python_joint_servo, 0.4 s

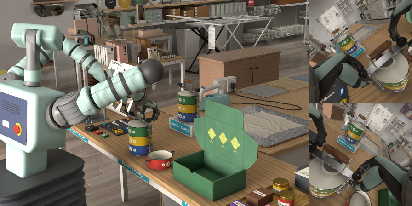R joints 119 71 -111 125 -140 67 -87, 504 -174 184, 5 19 -98, 96 -27 0, 30, tips 12 18 104, 18 61 105, 3 61 105. L joints 133 35 -123 102 84 -32 107, 530 -30 184, -6 -20 -98, -97 22 1, 31, tips 13 -17 105, 18 -61 105, 3 -61 105. Torso joints 220. Base. Camera -775 -1476 812, 68 67 -29, 69 -72 -4
right.servo_j([2.070, 1.238, -1.944, 2.188, -2.437, 1.173, -1.517])
right.gripper.move(0.030)
right.move_thumb(0.012, 0.018, 0.104)
right.move_index(0.018, 0.061, 0.105)
right.move_middle(0.003, 0.061, 0.105)
left.servo_j([2.315, 0.616, -2.152, 1.772, 1.472, -0.566, 1.870])
left.gripper.move(0.031)
left.move_thumb(0.013, -0.017, 0.105)
left.move_index(0.018, -0.061, 0.105)
left.move_middle(0.003, -0.061, 0.105)
torso.move(0.220)
base.move(0.000, 0.000, 0.000)

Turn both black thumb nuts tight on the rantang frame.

right.servo_j([2.015, 1.356, -1.960, 2.025, -1.739, 0.584, -2.545])
right.gripper.move(0.027)
right.move_thumb(0.012, 0.020, 0.104)
right.move_index(0.018, 0.059, 0.105)
right.move_middle(0.003, 0.060, 0.105)
left.servo_j([2.438, 0.370, -2.202, 1.686, 1.816, -0.999, 2.593])
left.gripper.move(0.023)
left.move_thumb(0.013, -0.022, 0.105)
left.move_index(0.018, -0.058, 0.105)
left.move_middle(0.003, -0.058, 0.105)
